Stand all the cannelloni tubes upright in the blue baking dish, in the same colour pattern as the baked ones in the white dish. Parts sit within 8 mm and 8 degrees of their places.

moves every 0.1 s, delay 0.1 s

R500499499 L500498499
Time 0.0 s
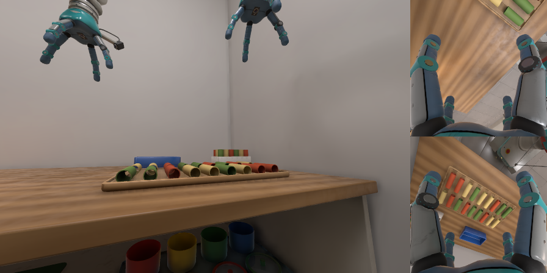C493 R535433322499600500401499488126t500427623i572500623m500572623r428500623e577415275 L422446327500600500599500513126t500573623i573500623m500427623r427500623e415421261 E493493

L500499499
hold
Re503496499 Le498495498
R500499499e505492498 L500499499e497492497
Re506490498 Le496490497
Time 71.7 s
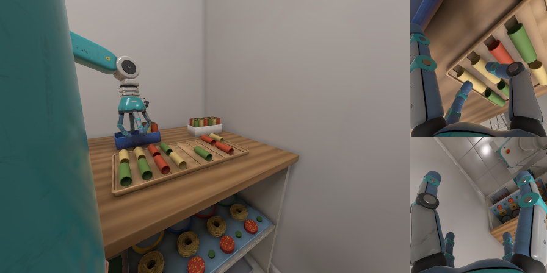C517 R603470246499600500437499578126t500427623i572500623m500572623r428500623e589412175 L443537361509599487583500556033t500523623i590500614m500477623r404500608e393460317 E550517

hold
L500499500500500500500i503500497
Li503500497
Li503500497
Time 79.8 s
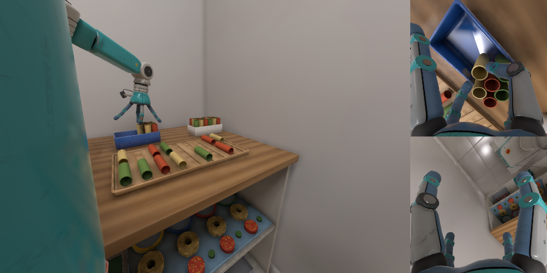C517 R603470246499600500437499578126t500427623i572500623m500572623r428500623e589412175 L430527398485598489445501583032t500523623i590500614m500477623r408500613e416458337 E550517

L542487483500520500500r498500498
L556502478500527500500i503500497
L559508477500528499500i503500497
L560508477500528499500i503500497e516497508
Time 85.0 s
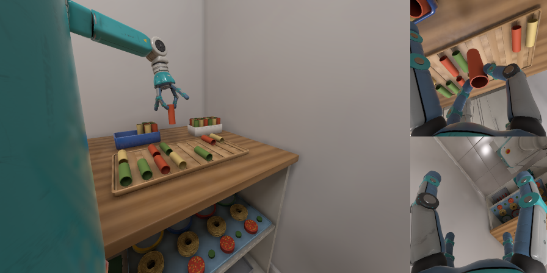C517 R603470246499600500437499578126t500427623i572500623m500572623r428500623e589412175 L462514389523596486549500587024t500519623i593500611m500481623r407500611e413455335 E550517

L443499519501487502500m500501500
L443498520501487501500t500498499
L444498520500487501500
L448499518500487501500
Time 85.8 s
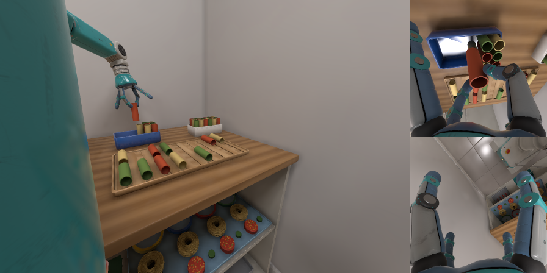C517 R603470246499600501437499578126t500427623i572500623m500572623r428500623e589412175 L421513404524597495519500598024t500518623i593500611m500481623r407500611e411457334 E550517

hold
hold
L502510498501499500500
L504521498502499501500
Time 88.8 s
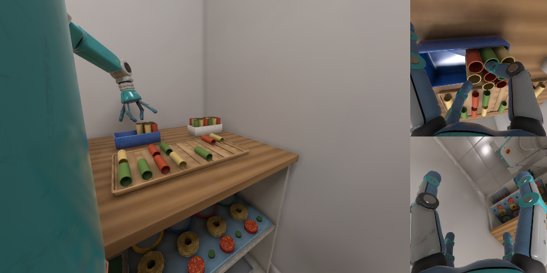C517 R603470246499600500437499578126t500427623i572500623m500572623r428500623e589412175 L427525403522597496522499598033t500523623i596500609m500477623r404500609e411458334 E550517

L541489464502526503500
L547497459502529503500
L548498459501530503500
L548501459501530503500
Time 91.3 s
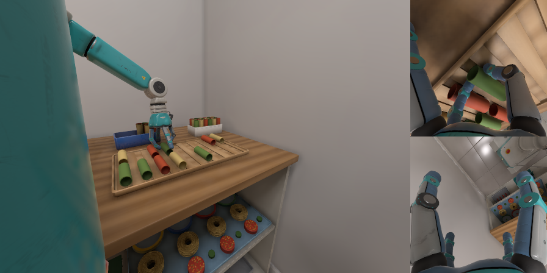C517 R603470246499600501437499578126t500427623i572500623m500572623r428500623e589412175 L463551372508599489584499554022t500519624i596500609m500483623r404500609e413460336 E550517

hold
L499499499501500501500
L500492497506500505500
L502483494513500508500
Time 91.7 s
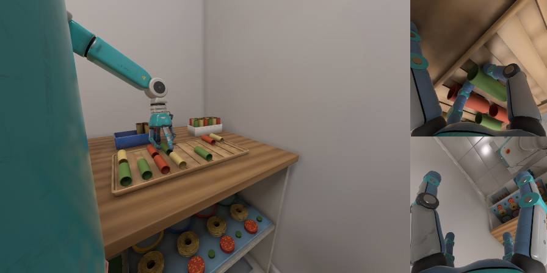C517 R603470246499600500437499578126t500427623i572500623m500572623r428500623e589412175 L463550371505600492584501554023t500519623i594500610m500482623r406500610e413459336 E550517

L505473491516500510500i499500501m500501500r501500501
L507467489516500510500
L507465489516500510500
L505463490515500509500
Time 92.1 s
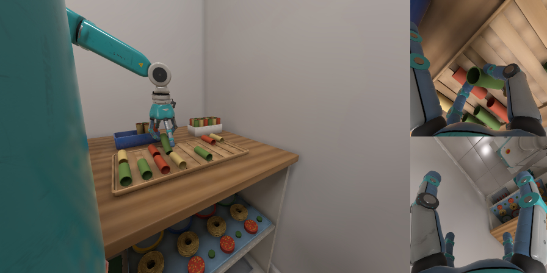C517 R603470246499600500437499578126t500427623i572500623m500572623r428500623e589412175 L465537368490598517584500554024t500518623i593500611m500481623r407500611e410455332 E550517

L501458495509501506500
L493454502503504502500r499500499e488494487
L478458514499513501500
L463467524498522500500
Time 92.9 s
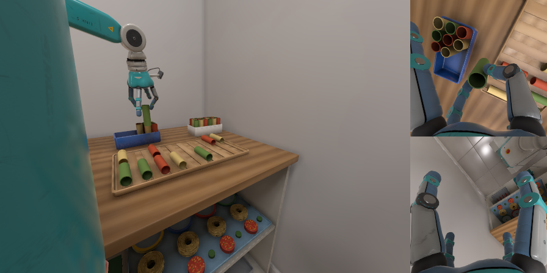C517 R603470246499600501437499578126t500427623i572500623m500572623r428500623e589412175 L441514383498597525600500505024t500518623i593500611m500481623r408500611e396450315 E550517

L466497523500521500500
L478498514500514501500r499500500
L490498506500507500500
hold
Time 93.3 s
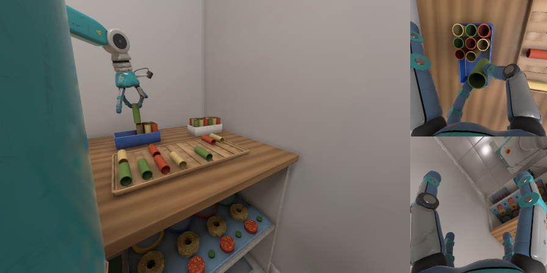C517 R603470246499600500437499578126t500427623i572500623m500572623r428500623e589412175 L431513390505597524599499483024t500518623i593500611m500481623r406500610e394451314 E550517

hold
hold
L500511501501500501500
L501522502
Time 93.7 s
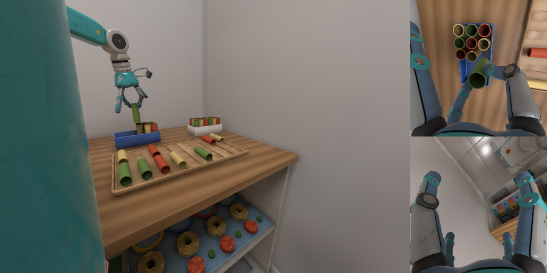C517 R603470246499600501437499578126t500427623i572500623m500572623r428500623e589412175 L431515390504597525599500483024t500518623i593500611m500481623r406500611e395451315 E550517

L501527503501500501500
L501529503
L503528502
L504525502
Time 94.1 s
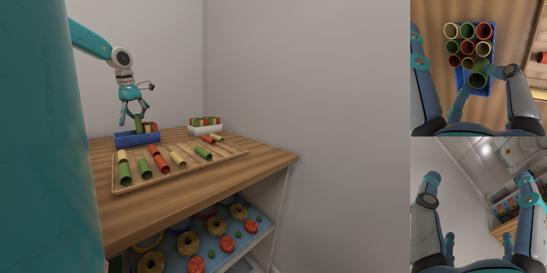C517 R603470246499600501437499578126t500427623i572500623m500572623r428500623e589412175 L431528392503597525599501483024t500518623i593500611m500481623r406500611e397451318 E550517

L504522501
L504519501
L502514500
L501508500
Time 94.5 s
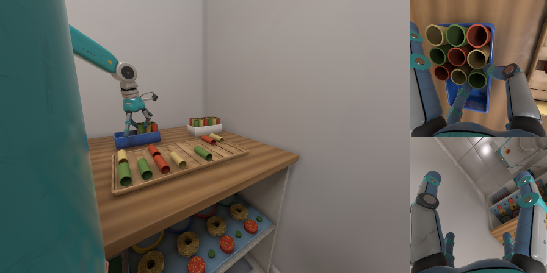C517 R603470246499600500437499578126t500427623i572500623m500572623r428500623e589412175 L433536392503597525598501483024t500518623i593500611m500481623r406500611e400452322 E550517

Lt500499500m500501500
Lt500501500m500499500
Lt500503500m500498500
Lt500504500m500496500
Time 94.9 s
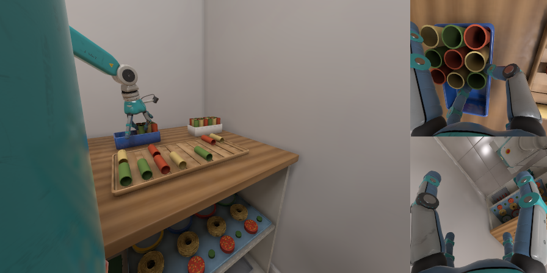C517 R603470246499600501437499578126t500427623i572500623m500572623r428500623e589412175 L433537392503597526598501483026t500519623i593500611m500480623r406500611e400452323 E550517

Lt500504500
Li501500499r499500499
Li502500498
Lr498500498
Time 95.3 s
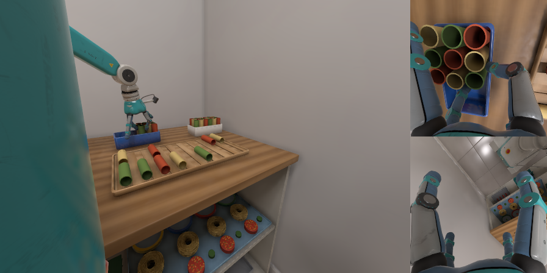C517 R603470246499600500437499578126t500427623i572500623m500572623r428500623e589412175 L433537392503597526598501483033t500523623i594500611m500477623r406500611e400452323 E550517

Li502500498r498500498
hold
Li501500499
Li501500499
L499498500
L499491500
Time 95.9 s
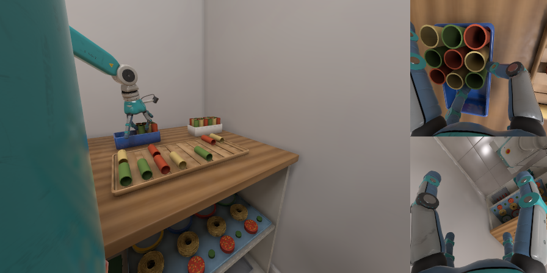C517 R603470246499600500437499578126t500427623i572500623m500572623r428500623e589412175 L433537392503597526598501483033t500523623i596500609m500477623r404500609e400452323 E550517

L500481499
L503468497500499500500e492500491
L510463495499497499500
L528478487496491499500
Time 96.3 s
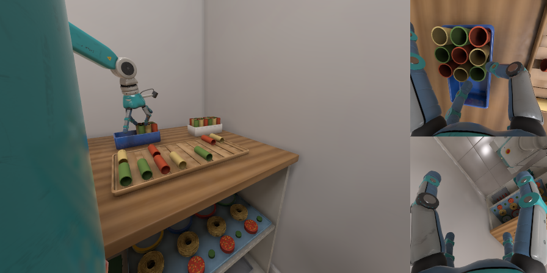C517 R603470246499600501437499578126t500427623i572500623m500572623r428500623e589412175 L434528392503597526599501484033t500523623i596500608m500477623r404500609e397452319 E550517

L545499479493484498500
L554510476491482498500
L554511475491482498500
L554511474492481498500
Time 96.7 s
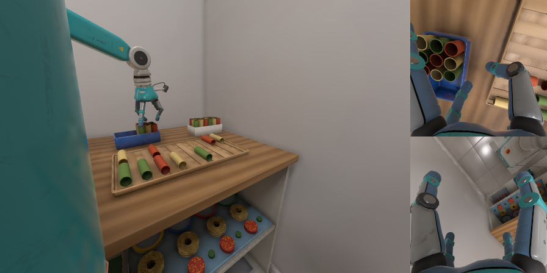C517 R603470246499600500437499578126t500427623i572500623m500572623r428500623e589412175 L454527383501599516600498507033t500523623i596500608m500477623r404500609e405453328 E550517

L555511474492481498500
L555512475492481497500
L553512475492482497500
L550510476492483498500
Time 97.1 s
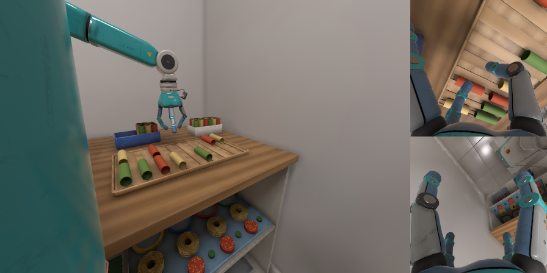C517 R603470246499600500437499578126t500427623i572500623m500572623r428500623e589412175 L478533371501600504594497535033t500523623i596500608m500477623r404500609e418458339 E550517

L545509478493484498500e533507518
L533506484495488498500
L521503490497493499500
L509501495498496499500
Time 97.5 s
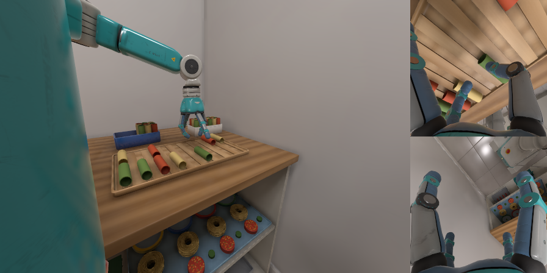C517 R603470246499600500437499578126t500427623i572500623m500572623r428500623e589412175 L496537363503600495585500553033t500523623i596500608m500477623r404500609e429460345 E550517

hold
hold
hold
hold
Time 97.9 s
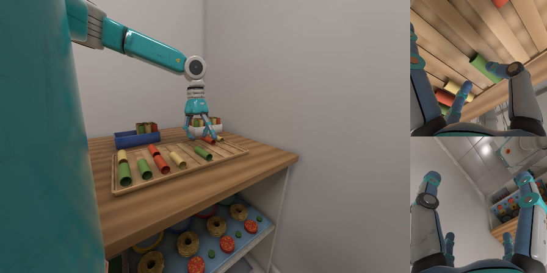C517 R603470246499600501437499578126t500427623i572500623m500572623r428500623e589412175 L497537362504600494583500555033t500523623i596500608m500477623r404500609e430460345 E550517

L500507499500501500500
L500515499
L500522499500501500500
L500525499500501500500t500496500m500505500
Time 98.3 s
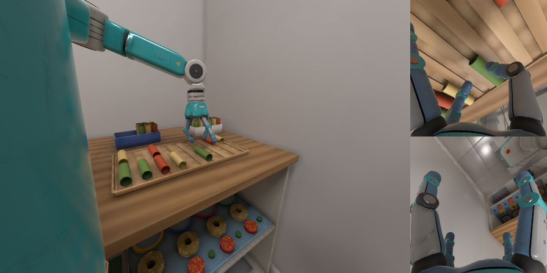C517 R603470246499600500437499578126t500427623i572500623m500572623r428500623e589412175 L497542362504600494584500555033t500523623i596500608m500477623r404500609e431463346 E550517

L500521499t500495500m500506500
L500515499t500495500
L499507499t500495500m500506500
L500501500t500498500m500502499
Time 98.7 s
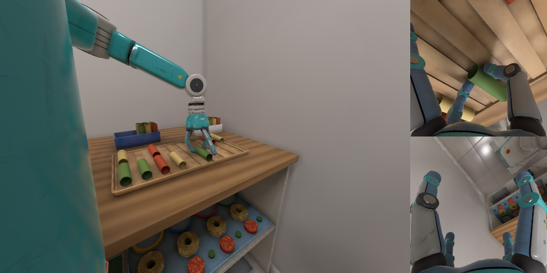C517 R603470246499600500437499578126t500427623i572500623m500572623r428500623e589412175 L497551362504600494584500554024t500519623i596500608m500481623r404500609e433465347 E550517

L500500500t500499499i499500501m500502499r501500501
Li498500502
Lr502500502
L500498499i498500502
L501492498499500499500
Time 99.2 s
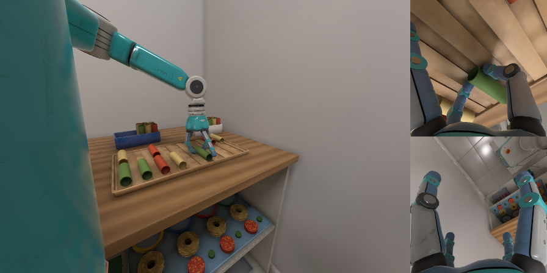C517 R603470246499600500437499578126t500427623i572500623m500572623r428500623e589412175 L497551362504600494584500554024t500519623i594500610m500482623r406500610e433465347 E550517

L502483497497500498500r501500501
L503473494496500497500
L504467492496500497500
L505464491496501497500
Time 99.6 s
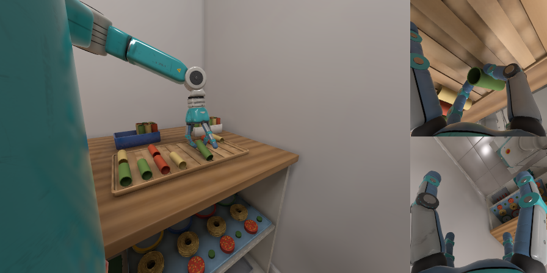C517 R603470246499600500437499578126t500427623i572500623m500572623r428500623e589412175 L499541359507599489584500554024t500519623i594500611m500481623r406500611e430462345 E550517

L504462491496500498500
L500459495498499499500
L493456501499496499500
L478459509499488499500
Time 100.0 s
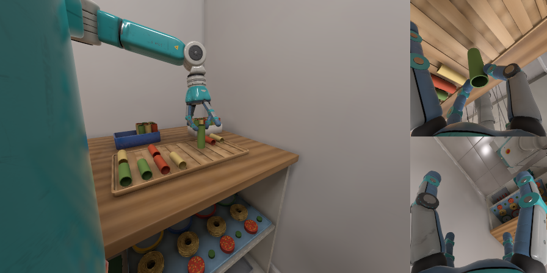C517 R603470246499600500437499578126t500427623i572500623m500572623r428500623e589412175 L499523357510598485583500556023t500519623i594500611m500482623r406500611e426458343 E550517

L462467516500479499500
L452481520500474499500
L448492521499471499500
L449498522499471499500
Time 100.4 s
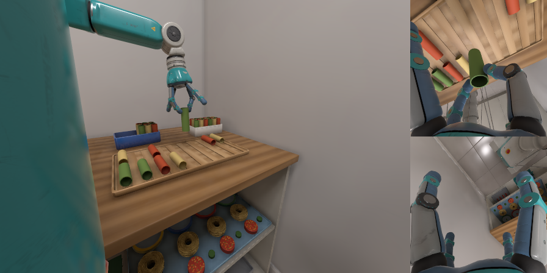C517 R603470246499600500437499578126t500427623i572500623m500572623r428500623e589412175 L480514366517598490557499582024t500519623i594500611m500482623r406500611e411454333 E550517

L448498523500470499500e472498475
L449498522500471499500
L449498522500471499500
L447499522499470499500
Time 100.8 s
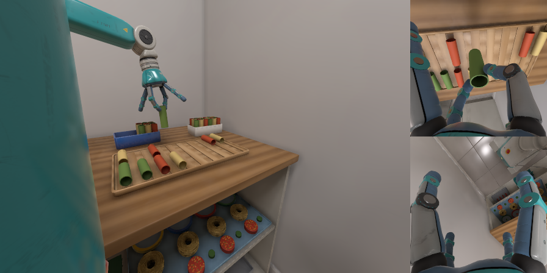C517 R603470246499600500437499578126t500427623i572500623m500572623r428500623e589412175 L458514376521598498515498599024t500519623i594500611m500482623r406500611e400452322 E550517

L448498522500470499500
L449498522500471499500
L450498521500472499500e492501490
L451498521500472499500
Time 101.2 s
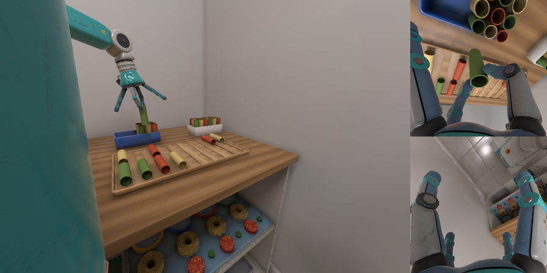C517 R603470246499600501437499578126t500427623i572500623m500572623r428500623e589412175 L435514386522597507470499596024t500519623i594500611m500482623r406500611e395451316 E550517

L457498519500475499500
L468499513500481499500
L480498508500488500500
L490498504
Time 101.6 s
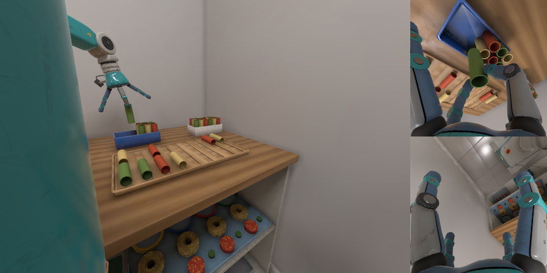C517 R603470246499600501437499578126t500427623i572500623m500572623r428500623e589412175 L421513393520597514444500583024t500519623i594500611m500482623r406500611e395451315 E550517

L497499501500499500500
hold
hold
L501508501498500503500
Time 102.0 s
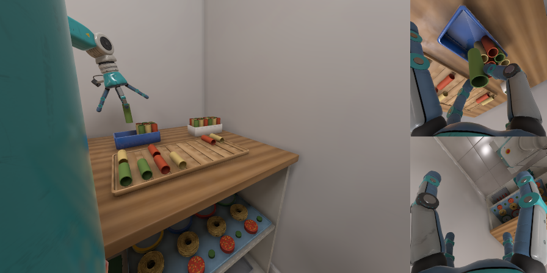C517 R603470246499600500437499578126t500427623i572500623m500572623r428500623e589412175 L420513393520597514443500582024t500519623i594500611m500482623r406500611e395451316 E550517

L502518501496500505500
L503526502
L502529501
L503528501
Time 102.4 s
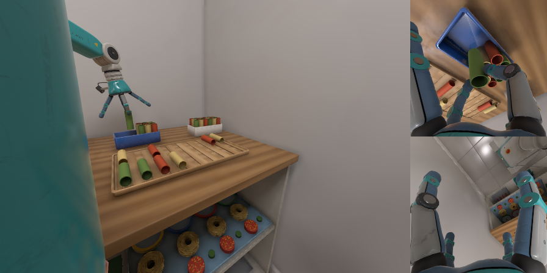C517 R603470246499600500437499578126t500427623i572500623m500572623r428500623e589412175 L421524394515598510443501582024t500519623i594500611m500482623r406500611e398452320 E550517

L504526502
L504523503
L503519502
L502513501
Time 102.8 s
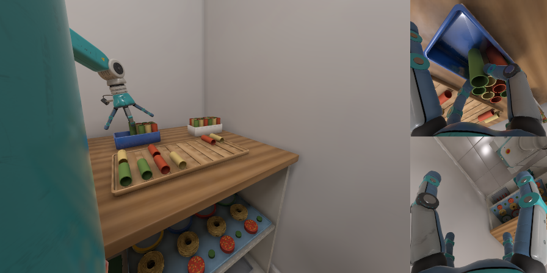C517 R603470246499600500437499578126t500427623i572500623m500572623r428500623e589412175 L422535395515598510443500582024t500519623i594500611m500482623r406500611e401454324 E550517

L501508500m500501500
Lt500499500
Lt500501500m500499500
Lt500503500m500498500
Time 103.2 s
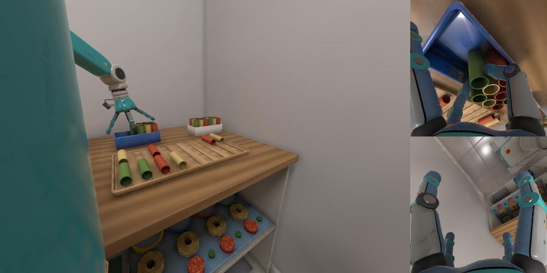C517 R603470246499600501437499578126t500427623i572500623m500572623r428500623e589412175 L423537395515598510443500582024t500519623i594500611m500481624r406500611e402454325 E550517

Lt500504500m500496500
Lt500504500
Lt500502500i501500499m500497500r499500499
Li502500498r498500498
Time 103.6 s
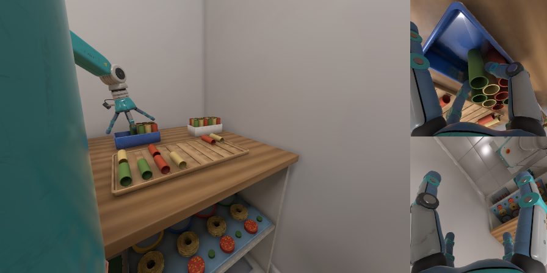C517 R603470246499600500437499578126t500427623i572500623m500572623r428500623e589412175 L423537395515598510443500582032t500523623i594500611m500478624r406500611e402454325 E550517

hold
Li502500498r498500498
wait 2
L500490500
L500479499
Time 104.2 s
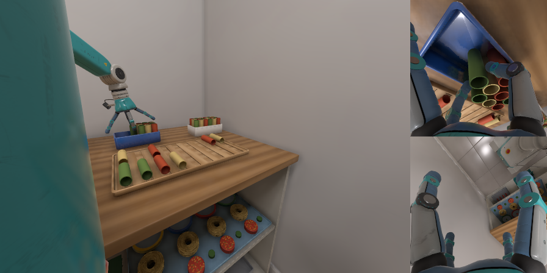C517 R603470246499600500437499578126t500427623i572500623m500572623r428500623e589412175 L423537395515598510443500582033t500523623i596500609m500477624r404500609e402454325 E550517

L504468496500504500500e491498489
L511464491500509500500
L522479481500519501500
L532498472500528502500
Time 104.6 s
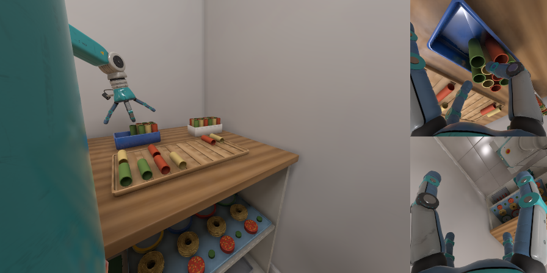C517 R603470246499600500437499578126t500427623i572500623m500572623r428500623e589412175 L426524392516598509451500587033t500523623i596500608m500477624r404500609e398453320 E550517

L538508469501532502500
L538509469501532502500
L537509469500532501500
L538509468500532501500
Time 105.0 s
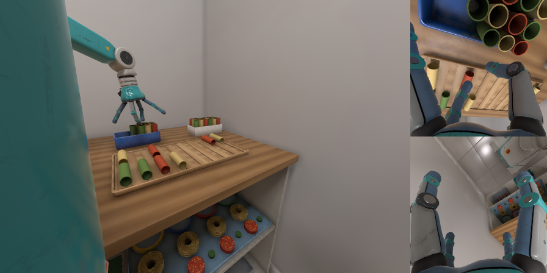C517 R603470246499600500437499578126t500427623i572500623m500572623r428500623e589412175 L443528378515599502498498600033t500523623i596500608m500477624r404500609e398452320 E550517

L538509469500532502500e506506510
L538509468500533502500
L538509469501532501500
L538509468501532501500
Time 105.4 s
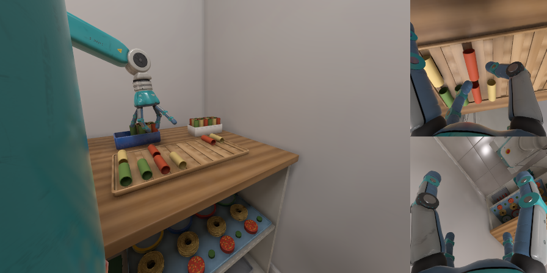C517 R603470246499600500437499578126t500427623i572500623m500572623r428500623e589412175 L460532364512599495546499589033t500523623i596500608m500477624r404500609e402454325 E550517

L537509470500530501500
L533508473500528501500
L525506479500521501500
L516503486500513501500
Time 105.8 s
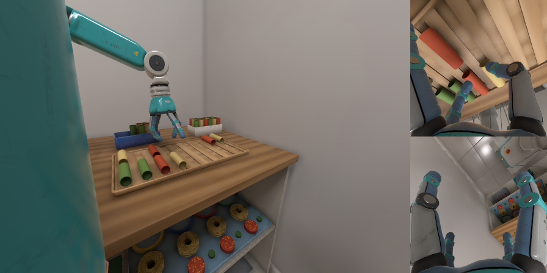C517 R603470246499600500437499578126t500427623i572500623m500572623r428500623e589412175 L475537352507599492580500561033t500523623i596500608m500477624r404500609e410455332 E550517

L507500493500506500500
hold
hold
L500506499500500500500
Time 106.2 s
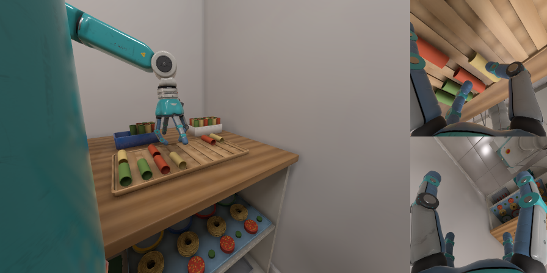C517 R603470246499600501437499578126t500427623i572500623m500572623r428500623e589412175 L478537349506599491584500554033t500523623i596500608m500477624r404500609e411456334 E550517

L500515499
L500522500
L500525500t500496500m500505500
L499522499t500495500m500506500
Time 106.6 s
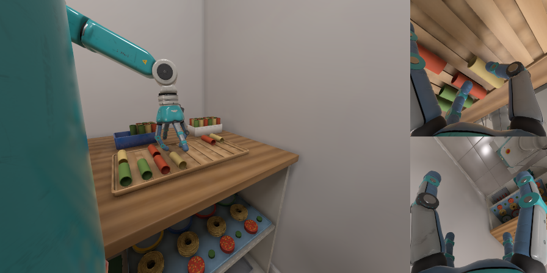C517 R603470246499600501437499578126t500427623i572500623m500572623r428500623e589412175 L478545349506599491584500554033t500523623i596500608m500477624r404500609e414458337 E550517

L499515499t500495500
L500506499t500495500m500506499
Lt500495500m500501499
L500500500t500499499i499500501m500503498r501500501
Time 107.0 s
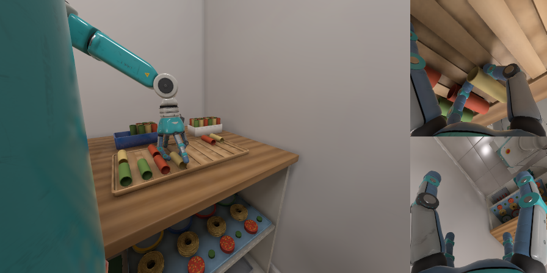C517 R603470246499600501437499578126t500427623i572500623m500572623r428500623e589412175 L478551349505599491584500554023t500518624i596500608m500481624r404500609e416459338 E550517

Lm500503499
Li498500502r502500502
L499498499
L500492499499500499500
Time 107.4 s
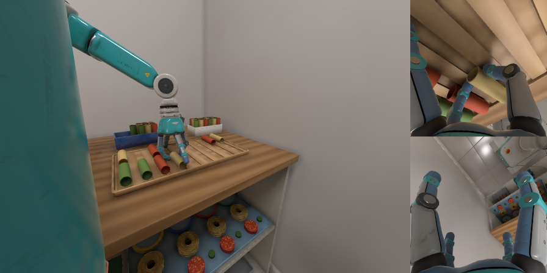C517 R603470246499600501437499578126t500427623i572500623m500572623r428500623e589412175 L478551349505599491584500554023t500518623i595500610m500481623r405500610e416459338 E550517

L502483497498500498500i499500501r501500501
L503473494497500498500i499500501r501500501
L505467491497500498500
L505465490497500498500
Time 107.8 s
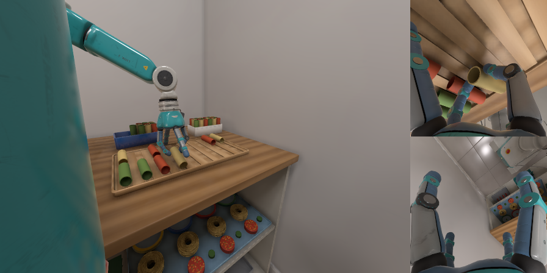C517 R603470246499600500437499578126t500427623i572500623m500572623r428500623e589412175 L479542347508599488584500554023t500519623i594500611m500482624r406500611e412456335 E550517

L504463491r499500499
L500457496
L493452504499498500500
L478459518499492499500r501500500
